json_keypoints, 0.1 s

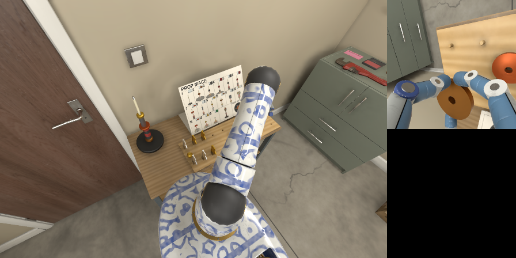R 379 -565 122, -13 -52 -84, 61 62 -48, 39, tips 0 -10 146, 12 5 147, -52 29 147. Base. Head -29 54. Camera 4 115 867, 51 -28 -81, -48 -88 0
{"arm": {"points": [394.5, -502.4, 223.2, 360.7, -583.4, 136.3, 396.9, -546.6, 107.9], "thumb": [0.0, -9.8, 146.1], "index": [12.3, 4.6, 146.9], "middle": [-51.8, 28.9, 147.4]}, "base": [0.0, 0.0, 0.000], "head": [-0.499, 0.948]}

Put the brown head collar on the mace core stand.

{"arm": {"points": [408.3, -456.5, 264.9, 382.8, -533.9, 174.1, 407.9, -505.0, 153.0], "thumb": [0.0, -9.4, 146.5], "index": [-4.2, 6.6, 140.9], "middle": [-41.8, 23.6, 147.7]}, "base": [0.0, 0.1, 0.000], "head": [-0.498, 0.946]}
